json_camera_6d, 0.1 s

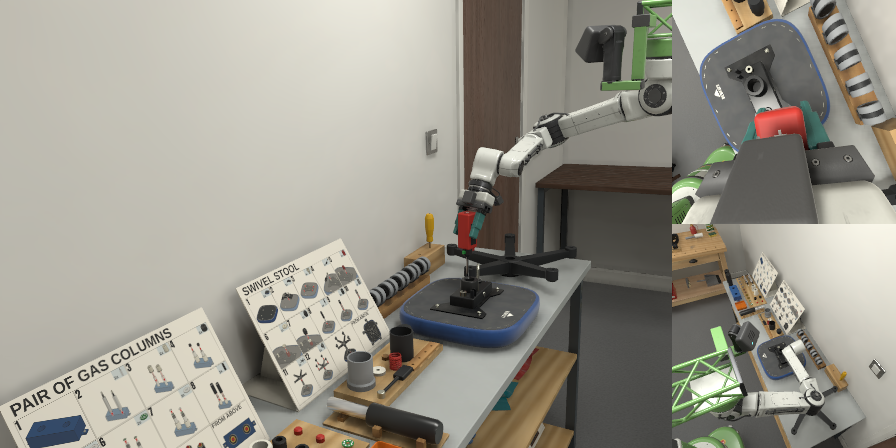R 380 25 1776, -32 94 -10, -67 -15 73, 46. Base. Camera 729, -6 -97 -25
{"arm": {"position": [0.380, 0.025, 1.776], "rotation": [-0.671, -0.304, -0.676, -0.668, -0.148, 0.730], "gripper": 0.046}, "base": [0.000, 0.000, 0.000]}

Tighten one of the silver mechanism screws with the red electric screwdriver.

{"arm": {"position": [0.380, 0.022, 1.777], "rotation": [-0.674, -0.295, -0.677, -0.667, -0.150, 0.730], "gripper": 0.037}, "base": [0.000, 0.000, 0.000]}
